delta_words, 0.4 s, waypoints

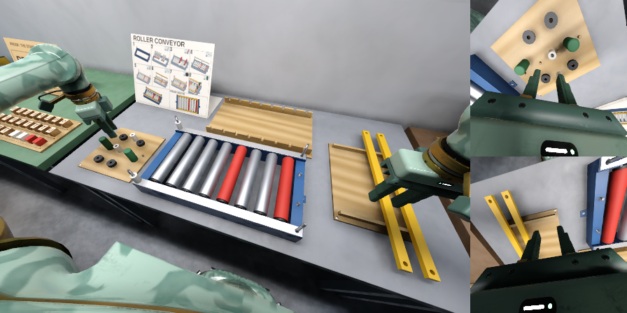R 321 315 136, 0 100 0, -95 0 30, 33. L -425 370 407, 0 100 0, -43 0 91, 33. Base. Head 17 52. Camera 470, 0 78 62, 100 0 0

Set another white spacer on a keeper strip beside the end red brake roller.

R right 0 tipaway 0 L left 26 down 21 near 7 cw 3 B500500499 E499500
